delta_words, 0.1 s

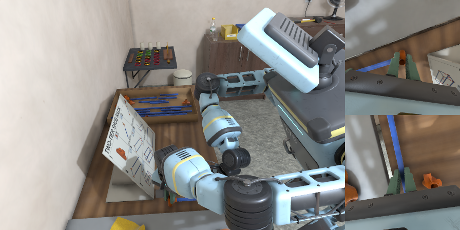R 120 733 534, -36 93 -2, -5 0 100, 11. L -35 717 519, -1 100 -1, -86 -1 51, 15. Base. Camera 770, -2 55 83, 100 3 0

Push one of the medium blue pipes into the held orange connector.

R left 2 near 2 ccw 1 close 11 L up 1 away 1 cw 7 close 15 B500500500
